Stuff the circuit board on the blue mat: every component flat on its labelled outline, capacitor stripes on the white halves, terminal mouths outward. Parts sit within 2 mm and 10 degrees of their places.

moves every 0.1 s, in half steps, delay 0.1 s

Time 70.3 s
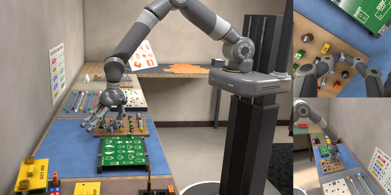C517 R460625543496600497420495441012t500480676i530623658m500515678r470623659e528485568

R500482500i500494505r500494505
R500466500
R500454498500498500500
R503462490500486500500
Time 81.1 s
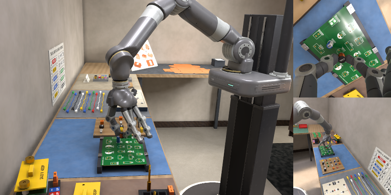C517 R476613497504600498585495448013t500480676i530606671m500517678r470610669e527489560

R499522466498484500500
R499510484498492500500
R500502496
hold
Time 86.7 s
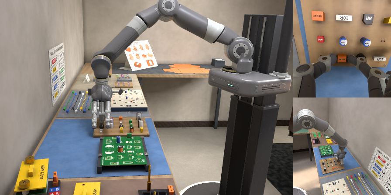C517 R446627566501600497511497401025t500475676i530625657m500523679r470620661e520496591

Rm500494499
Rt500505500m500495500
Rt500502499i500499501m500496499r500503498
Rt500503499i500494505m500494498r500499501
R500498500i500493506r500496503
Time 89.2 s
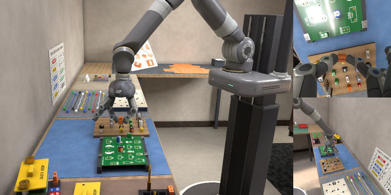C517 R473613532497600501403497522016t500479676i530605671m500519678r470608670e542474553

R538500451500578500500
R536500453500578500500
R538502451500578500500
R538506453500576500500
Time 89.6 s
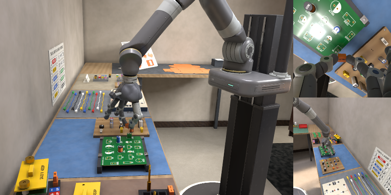C517 R481612521498600503433497574016t500479676i530605671m500518678r470608670e550474540

R534516459500568500500
R527526464500556500500
R516522475500536500500
R509512489500518500500
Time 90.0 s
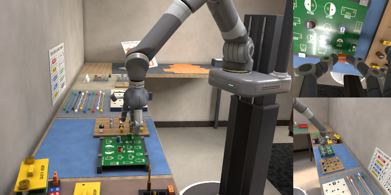C517 R489616512499600503480497598016t500479676i530605671m500519678r470608670e556477529

R504504498500508500500
hold
hold
R500504500
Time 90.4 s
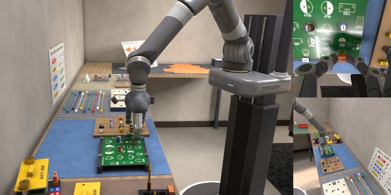C517 R490617510500600504489496599016t500479676i530605671m500519678r470608670e557478527

R500510500e492502505
R500512500e490504505
R498512500e494506499
R500510500e496506498
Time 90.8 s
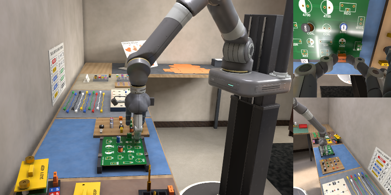C517 R490620510500600504489496599016t500479676i530605671m500518678r470608670e555479528

R500508500e496504500
R500506500e498502500
R500506500e498502498
R500504500e498502498
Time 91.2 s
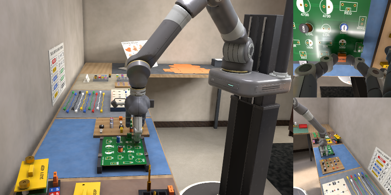C517 R490621510500600504489496599016t500479676i530605671m500519678r470608670e555480528

hold
hold
R500502500
R500506500t500503499m500494498r500505497
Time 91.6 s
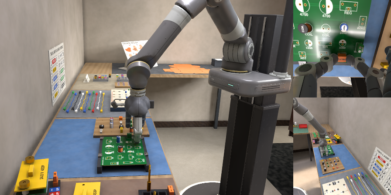C517 R490622510500600504489496599016t500479676i530605671m500519678r470608670e554480527

Rt500501500m500498500r500502499
R500502500t500499500m500501500r500499500
Rt500498500m500502500r500498501
Rt500496500m500503500r500498501
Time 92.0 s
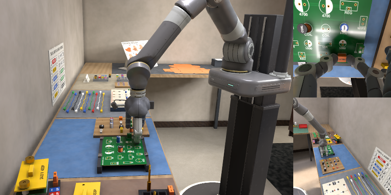C517 R490622510500600504489496599018t500478676i530605671m500519679r470609669e554481527

Rm500503500r500501500
Rt500496500
hold
R500500500t500497500r500498501
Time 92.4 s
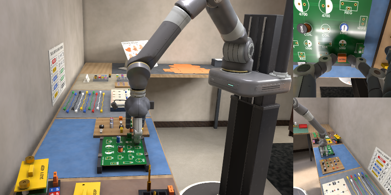C517 R490623510500600503489497599024t500475676i530605671m500523679r470609670e554481527

R500492500r500499500
R500482500r500499501
R500464504t500501500i500509494r500508495
R499450510t500503500i500520486m500499499r500517487
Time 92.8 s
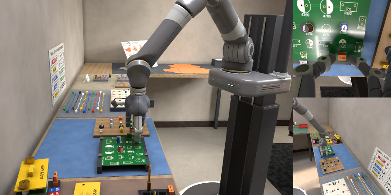C517 R490618510500600503489497599026t500473676i530606670m500523679r470609669e556478528

R496456528498500500500t500503499i500516488m500494498r500513489
R492472549t500502500i500511491m500499499r500511491
R487488575
R486496593i500503497
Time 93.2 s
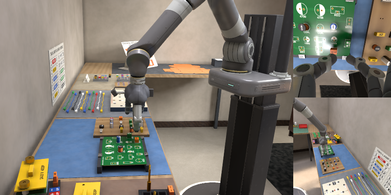C517 R489612518499600502488497599021t500475676i530620661m500520677r470623658e557473533

R483500601498500500500t500501500i500503497
R483500603
R483500603i500503497
R483500603498500498500i500503497
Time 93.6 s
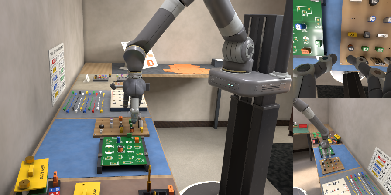C517 R485611541499600501488499599022t500476676i530619662m500522678r470625657e553469544

R483502603i500503497
R483508599i500503497
R487526581i500503497
R491542561i500504496
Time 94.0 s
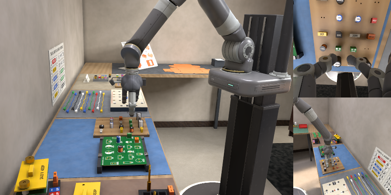C517 R482613563500600500488500599022t500476676i530616664m500522678r470625657e546469555

R493552538500502500500
R497554516i500506495
R502540504
R502520500
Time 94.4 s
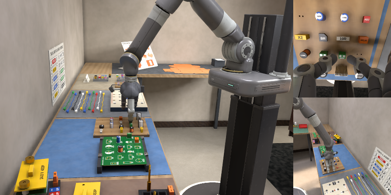C517 R480625570501600500489500599022t500476676i530617664m500522678r470625657e537476559

R500506500i500505496
Ri500505496
Ri500505496
Ri500504496
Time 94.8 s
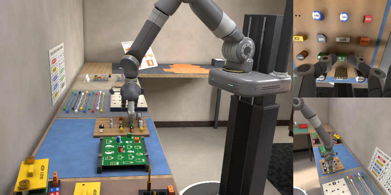C517 R480626570500600500489500599022t500476676i530621660m500522678r470625657e537476559

Rt500504500i500503497m500497500
Rm500496500
Rt500504500
Rt500505500m500496500
